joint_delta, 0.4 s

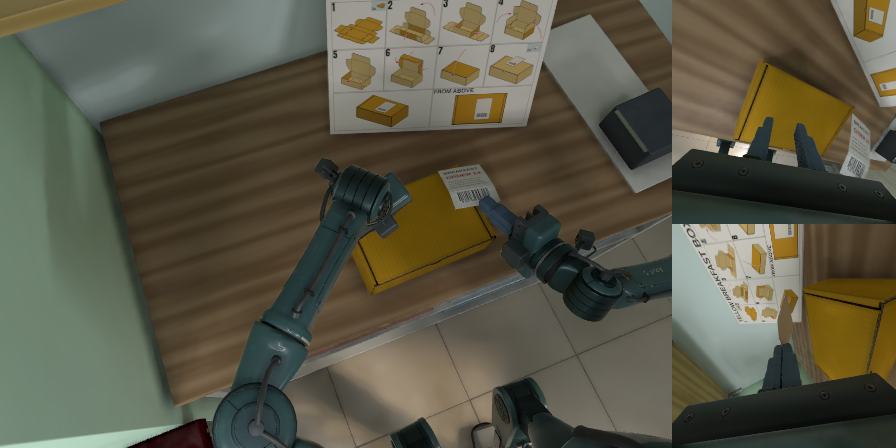R joints 52 33 -65 128 1 -78 -20, 506 -54 1006, 91 23 -34, -35 2 -94, 0. L joints 102 32 -101 82 106 -71 -119, 555 115 984, 11 -26 -96, 23 -93 28, 30. Torso joints 370. Base. Camera 305 291 1793, 31 -12 -94, -35 -94 0

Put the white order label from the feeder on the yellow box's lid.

R503474472473502628469501 L500500500500500500500500 B500500500
